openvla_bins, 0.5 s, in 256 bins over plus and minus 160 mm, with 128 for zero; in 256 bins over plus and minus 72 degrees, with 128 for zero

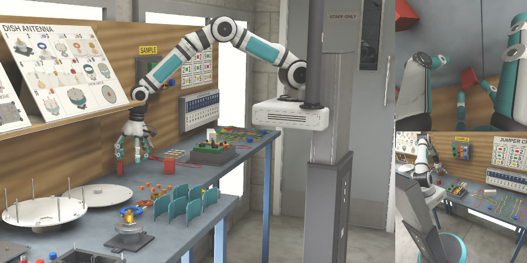R -261 100 1927, -14 97 19, -99 -14 -2, 85, tips 0 -50 147, 113 -37 129, 30 41 147, -30 41 147, -113 -37 129. Base. Camera 540, 0 -98 -19

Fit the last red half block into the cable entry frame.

121 147 133 128 127 128 138 128 128 128 128 128 128 128 128 128 128 128 128 128 128 128 128 128 128
